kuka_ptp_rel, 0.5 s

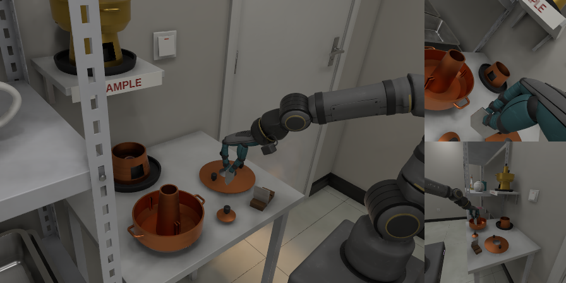R joints -37 -20 -8 130 -21 29 31, 396 163 967, 8 8 -99, 97 22 10, 0, tips 13 33 105, 18 44 106, 3 45 105. Torso joints 441. Base. Camera -37 712 1427, 58 -65 -49, -71 -70 7

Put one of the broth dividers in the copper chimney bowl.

PTP_REL {A1 -20.49, A2 3.45, A3 -19.18, A4 -4.79, A5 20.54, A6 -1.01, A7 -35.17}
